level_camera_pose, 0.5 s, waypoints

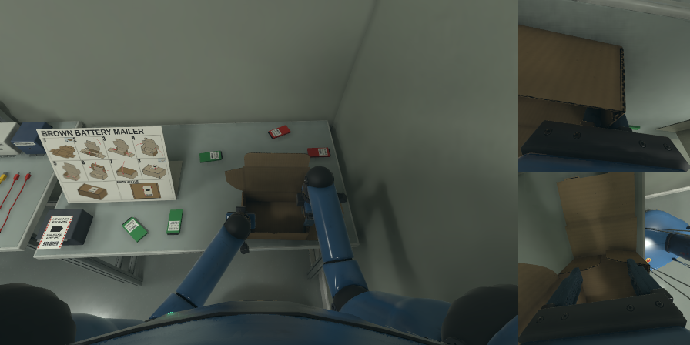R 169 815 364, 1 100 2, 4 2 -100, 81. L -58 866 369, 1 85 53, -100 0 2, 15. Base. Head 0 57. Camera 898, 0 84 54, 100 0 0
R542704341501600502504502400081 L486716342501585553400500502015 B500500500 E500500

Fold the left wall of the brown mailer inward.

R542704342500600501504501400083 L487717343501585553400500502009
